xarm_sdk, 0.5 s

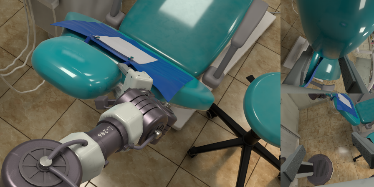R 452 -21 1344, -6 77 -64, 100 5 -4, 104. L 460 670 1021, 45 68 -58, 68 16 72, 52. Camera 109 441 1772, 41 19 -89, 55 -83 8
right.set_servo_cartesian([452.0, -21.4, 1344.4, -176.7, -50.2, 90.1])
right.set_gripper_position(850)
left.set_servo_cartesian([460.4, 670.4, 1020.6, 128.8, -23.2, 129.3])
left.set_gripper_position(422)

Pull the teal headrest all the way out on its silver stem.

right.set_servo_cartesian([449.9, -21.9, 1344.6, -176.8, -50.2, 90.2])
left.set_servo_cartesian([426.4, 678.8, 1064.4, 127.0, -24.6, 131.4])
left.set_gripper_position(374)
